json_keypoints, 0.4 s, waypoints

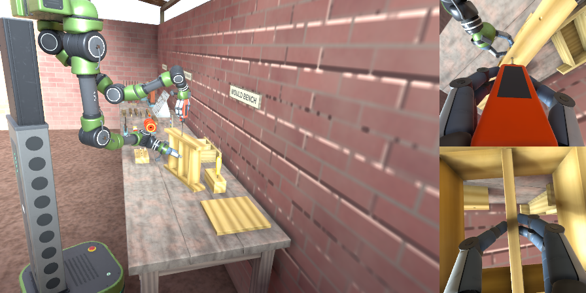R 588 -160 150, 86 -6 -50, 6 100 0, 11, tips 0 -15 144, 12 14 146, -12 13 146. L 606 -163 399, 1 0 -100, 92 39 0, 35, tips 0 26 144, 12 -27 146, -12 -26 146. Base. Camera -316 -1448 745, 66 68 -31, 74 -67 8
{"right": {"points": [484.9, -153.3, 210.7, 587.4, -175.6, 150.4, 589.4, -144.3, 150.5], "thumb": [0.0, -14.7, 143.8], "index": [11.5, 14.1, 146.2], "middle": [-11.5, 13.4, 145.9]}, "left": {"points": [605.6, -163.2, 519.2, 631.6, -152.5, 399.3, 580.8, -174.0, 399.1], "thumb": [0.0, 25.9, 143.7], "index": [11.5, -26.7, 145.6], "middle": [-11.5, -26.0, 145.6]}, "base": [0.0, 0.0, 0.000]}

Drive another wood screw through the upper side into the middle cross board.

{"right": {"points": [484.5, -155.3, 209.7, 587.3, -173.0, 149.6, 588.8, -153.0, 149.7], "thumb": [0.0, 12.4, 129.8], "index": [11.5, -13.0, 132.2], "middle": [-11.5, -12.5, 132.0]}, "left": {"points": [605.1, -163.7, 500.8, 624.2, -155.0, 380.9, 586.6, -170.2, 380.7], "thumb": [0.0, -6.0, 129.7], "index": [11.5, 0.3, 136.5], "middle": [-11.5, 0.4, 136.6]}, "base": [-0.7, 0.6, 0.000]}
